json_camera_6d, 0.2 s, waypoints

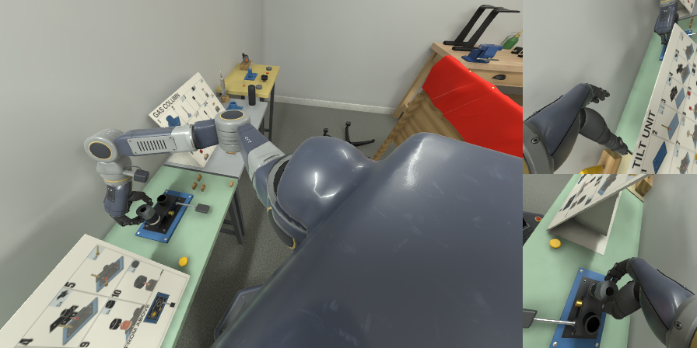R -377 120 559, 12 44 89, -44 83 -35, 39, tips 14 19 124, 24 72 125, 6 74 125, -10 43 56, -22 42 50. L -484 327 117, 0 64 77, 61 61 -51, 96, tips 15 12 123, 21 -106 124, 4 -106 125, -13 -107 122, -28 -104 102. Base. Head -57 50. Camera 624, 0 -64 -77
{"right": {"position": [-0.377, 0.120, 0.559], "rotation": [0.891, 0.346, -0.295, -0.438, 0.828, -0.350], "gripper": 0.039, "thumb": [0.014, 0.019, 0.124], "index": [0.024, 0.072, 0.125], "middle": [0.006, 0.074, 0.125], "ring": [-0.010, 0.043, 0.056], "little": [-0.022, 0.042, 0.050]}, "left": {"position": [-0.484, 0.327, 0.117], "rotation": [0.796, -0.464, 0.389, 0.605, 0.613, -0.508], "gripper": 0.096, "thumb": [0.015, 0.012, 0.123], "index": [0.021, -0.106, 0.124], "middle": [0.004, -0.106, 0.125], "ring": [-0.013, -0.107, 0.122], "little": [-0.028, -0.104, 0.102]}, "base": [0.000, 0.000, 0.000], "head": [-1.003, 0.876]}

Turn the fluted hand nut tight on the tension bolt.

{"right": {"position": [-0.377, 0.120, 0.560], "rotation": [0.777, 0.485, -0.402, -0.609, 0.741, -0.282], "gripper": 0.024, "thumb": [0.019, 0.056, 0.111], "index": [0.021, 0.052, 0.119], "middle": [0.006, 0.054, 0.118], "ring": [-0.011, 0.043, 0.055], "little": [-0.022, 0.042, 0.050]}, "left": {"position": [-0.484, 0.327, 0.117], "rotation": [0.796, -0.464, 0.389, 0.605, 0.612, -0.508], "gripper": 0.096, "thumb": [0.015, 0.012, 0.123], "index": [0.021, -0.106, 0.124], "middle": [0.004, -0.106, 0.125], "ring": [-0.013, -0.107, 0.122], "little": [-0.028, -0.104, 0.102]}, "base": [0.000, 0.000, 0.000], "head": [-1.002, 0.876]}
